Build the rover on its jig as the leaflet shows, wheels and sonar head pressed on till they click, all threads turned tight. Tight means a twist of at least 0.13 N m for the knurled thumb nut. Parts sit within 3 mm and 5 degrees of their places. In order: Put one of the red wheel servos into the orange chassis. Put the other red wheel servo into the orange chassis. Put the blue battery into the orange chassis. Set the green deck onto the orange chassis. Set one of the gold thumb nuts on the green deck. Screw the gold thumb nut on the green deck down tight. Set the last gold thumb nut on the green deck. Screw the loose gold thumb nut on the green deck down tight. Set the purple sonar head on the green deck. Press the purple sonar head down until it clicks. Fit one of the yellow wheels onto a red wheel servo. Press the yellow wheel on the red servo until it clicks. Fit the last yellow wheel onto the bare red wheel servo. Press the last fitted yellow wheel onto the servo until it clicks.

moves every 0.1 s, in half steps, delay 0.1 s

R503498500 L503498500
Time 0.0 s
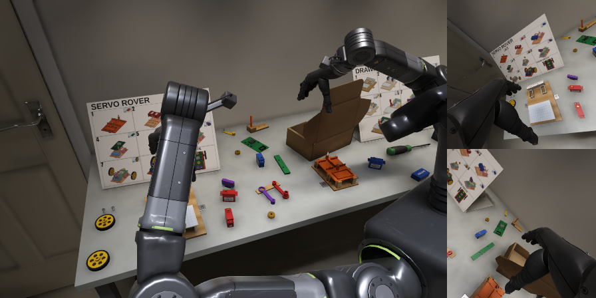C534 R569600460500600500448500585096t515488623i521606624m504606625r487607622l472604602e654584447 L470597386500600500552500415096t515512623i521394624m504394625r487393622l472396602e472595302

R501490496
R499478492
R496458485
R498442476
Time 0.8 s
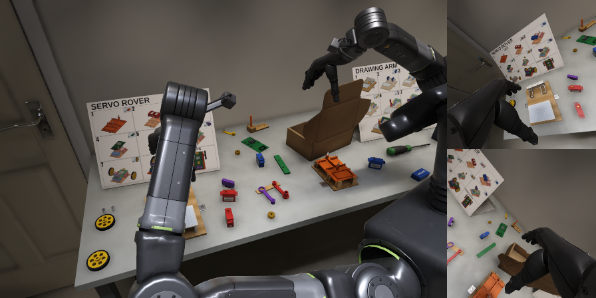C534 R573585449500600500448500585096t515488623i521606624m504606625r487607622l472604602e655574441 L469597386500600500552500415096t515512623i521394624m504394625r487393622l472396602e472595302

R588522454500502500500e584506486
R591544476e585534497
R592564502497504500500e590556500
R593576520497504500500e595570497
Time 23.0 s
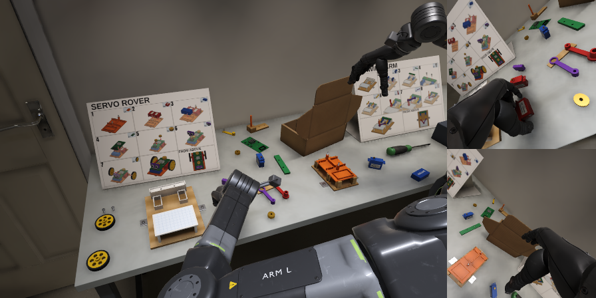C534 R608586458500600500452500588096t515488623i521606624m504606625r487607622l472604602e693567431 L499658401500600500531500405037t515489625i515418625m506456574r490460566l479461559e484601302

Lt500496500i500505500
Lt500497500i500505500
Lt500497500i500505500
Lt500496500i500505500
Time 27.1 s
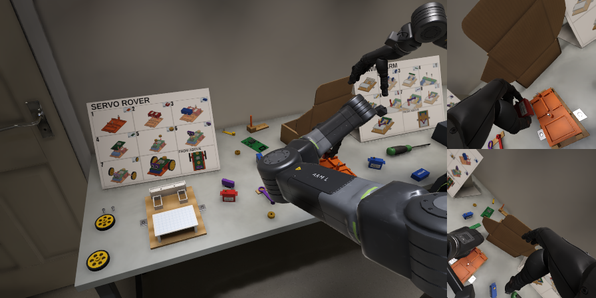C534 R608586458500600500452500588096t515488623i521606624m504606625r487607622l472604602e693567431 L583638447500600500528500404022t515480624i515430625m506455562r490457556l478458551e529596372

L514520505e513488510
L504512501e504490505
L500504497e500490503
hold
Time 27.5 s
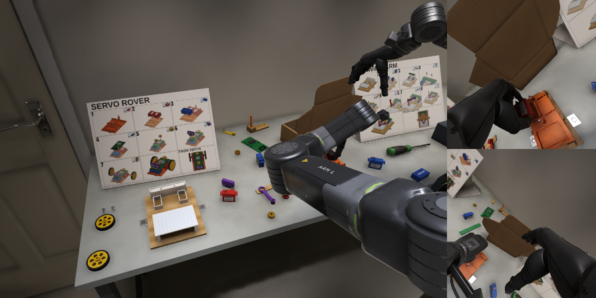C534 R608586458500600500452500588096t515488623i521606624m504606625r487607622l472604602e693567431 L585641448500600500528500404022t515480624i515430625m506455562r490457556l478458551e530594373

hold
hold
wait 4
L500504500492500507500
L502512501486502512500
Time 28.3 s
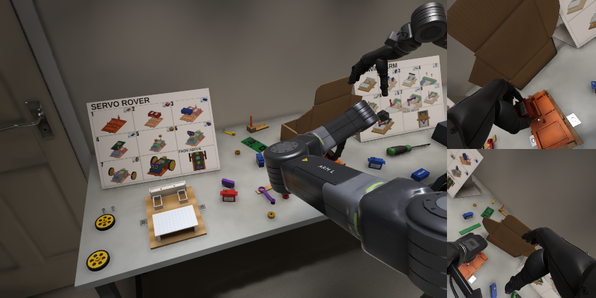C534 R608586458500600500452500588096t515488623i521606624m504606625r487607622l472604602e693567431 L585641448500600500528500404022t515480624i515430625m506455562r490457556l478458551e531593374

L503516502482502517500
L503518502485500516500
L503514500490500510500
L500512497
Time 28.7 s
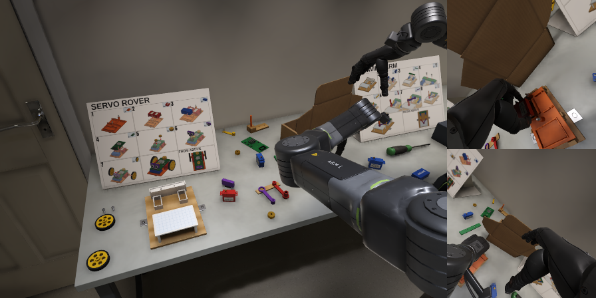C534 R608586458500600500452500588096t515488623i521606624m504606625r487607622l472604602e693567431 L586645448489599489528492404022t515480624i515430625m506455562r490457556l478458551e538592376

L498508496
L497506498
L500504497
L501502498
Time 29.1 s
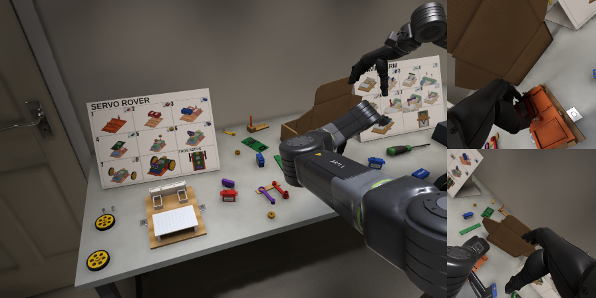C534 R608586458500600500452500588096t515488623i521606624m504606625r487607622l472604602e693567431 L585647448489599487528491404022t515480624i515430625m506455562r490457556l478458551e538593376

L502500501
L503498502
L503498502
L502498501503500500500
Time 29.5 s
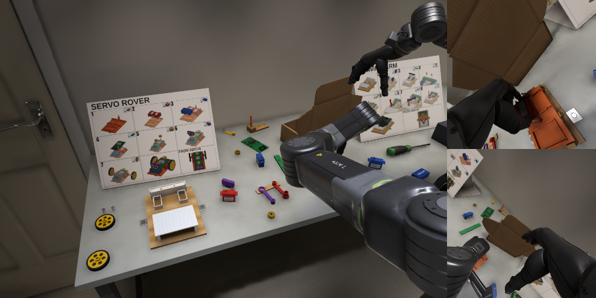C534 R608586458500600500452500588096t515488623i521606624m504606625r487607622l472604602e693567431 L586648449489599487528491404022t515480624i515430625m506455562r490457556l478458551e540593376

L498498499509500494500
L496500495514500488500
L495502494516500485500
L495504494514500488500
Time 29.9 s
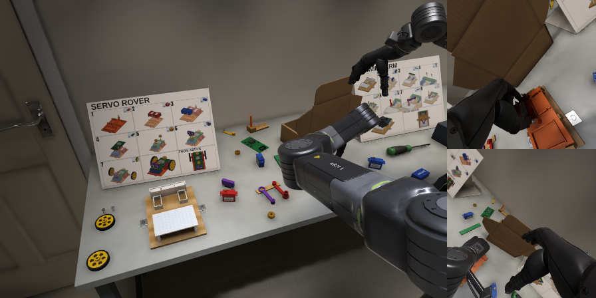C534 R608586458500600500452500588096t515488623i521606624m504606625r487607622l472604602e693567431 L586648449494600494527496404023t515480624i514430625m506455562r490457556l478458551e535595374

L496504495509500494500
L498502496504500498500
L498502496
L498502496
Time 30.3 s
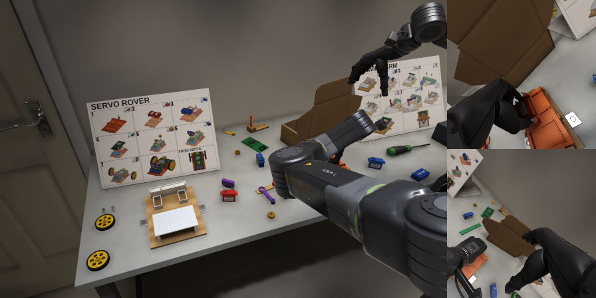C534 R608586458500600500452500588096t515488623i521606624m504606625r487607622l472604602e693567431 L586649448498600499527500404023t515480624i515430625m506455562r490457556l478458551e532597373

hold
L498502496
hold
hold
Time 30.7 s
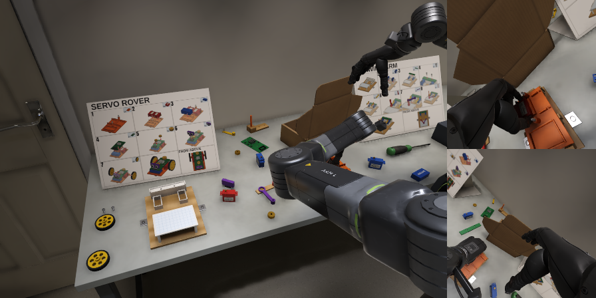C534 R608586458500600500452500588096t515488623i521606624m504606625r487607622l472604602e693567431 L585649448498600500527500404023t515480624i515430625m506455562r490457556l478458551e532597372

Lt500486497i502513497
Lt500495499i501504499
Lt500501500i500499500
Lt500501500i500499500
Lt500502500i500498500
Lt500502500i500498500
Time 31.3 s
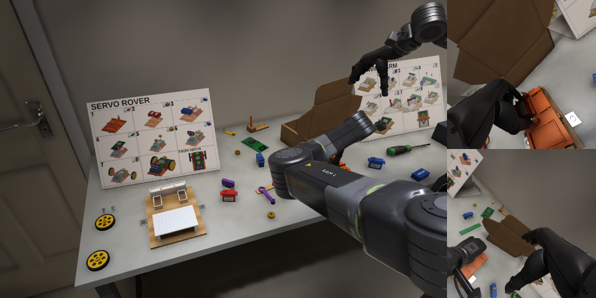C534 R608586458500600500452500588096t515488623i521606624m504606625r487607622l472604602e693567431 L585649448498600499527500404025t515482624i515428625m506455562r490457556l478458551e532597372

Lt500505500i500493500m500501502r500501501l500501501
Lt500508500i500489500m500501506r501503503l500500503
Li500490500m500502507r500502506l500501504
Lt500502500i500496500m500501507l501502506
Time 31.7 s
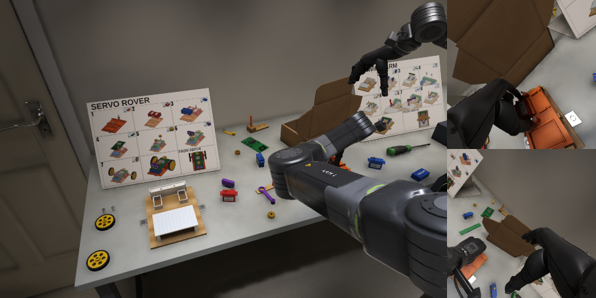C534 R608586458500600500452500588096t515488623i521606624m504606625r487607622l472604602e693567431 L585650448498600499527500404035t515488624i515420625m506456566r490460558l478458553e532598372

Lt500499500i500501500m500500506r500500503l501501503
L500492497r500500502l500500502
L500486497r500500502l500500502
L500474497t500499500r500500502e497484508
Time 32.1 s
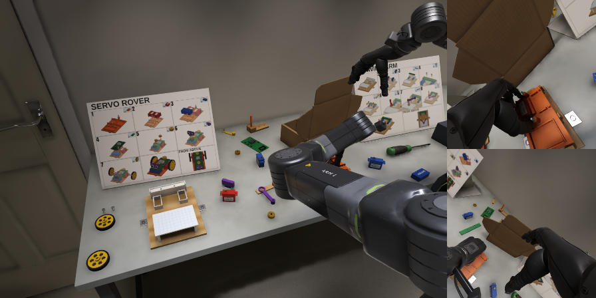C534 R608586458500600500452500588096t515488623i521606624m504606625r487607622l472604602e693567431 L585649448498600499527500404036t515488624i515419625m506457573r490460563l478460557e532597372

L500464497t500501500i500498500m500500501r500500502e496476509
L500456497r500500502l501501501
L500454497
L500462497
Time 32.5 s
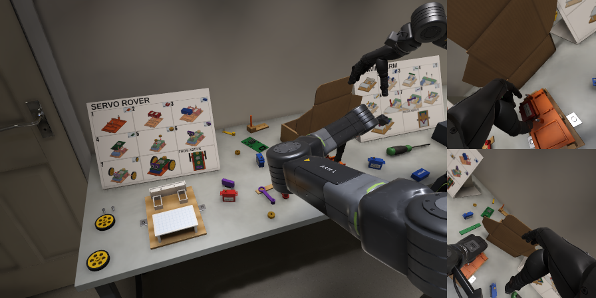C534 R608586458500600500452500588096t515488623i521606624m504606625r487607622l472604602e693567431 L585642448498600499527500404037t515489624i515417625m506457574r490460565l478461559e531593374

L500472497
L500484497
hold
hold
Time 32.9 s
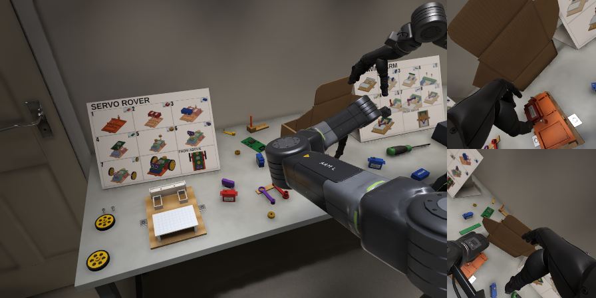C534 R608586458500600500452500588096t515488623i521606624m504606625r487607622l472604602e693567431 L585638448498600499527500404037t515489624i515417625m506457574r490460566l479461559e530591374

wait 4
L489492494
L476482492
L455468486e457474490
R496498495 L437456480e444466485
